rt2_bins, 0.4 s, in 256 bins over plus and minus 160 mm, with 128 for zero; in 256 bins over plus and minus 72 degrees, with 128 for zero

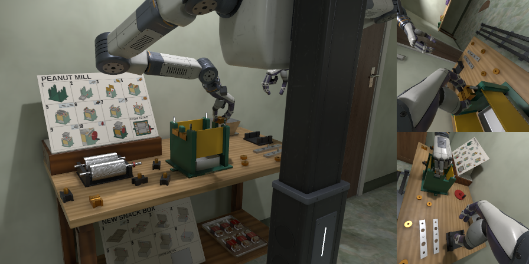R 406 -389 1048, 0 0 -100, 58 82 1, 39, tips 15 20 124, 23 73 125, 6 73 125, -10 41 66, -22 39 59. L 385 -84 971, 34 -2 -94, 4 100 0, 23, tips 15 -26 125, 23 -65 126, 6 -65 125, -10 -43 56, -22 -42 51. Base. Camera -586 644 1261, 81 -52 -28, -54 -84 1

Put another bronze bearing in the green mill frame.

0 128 128 128 128 128 128 153 128 128 128 128 128 128 128 128 128 128 128 128 128 128 128 129 128 109 128 128 128 232 128 128 128 128 128 128 128 128 128 128 128 128 128 128 128 128 128 128
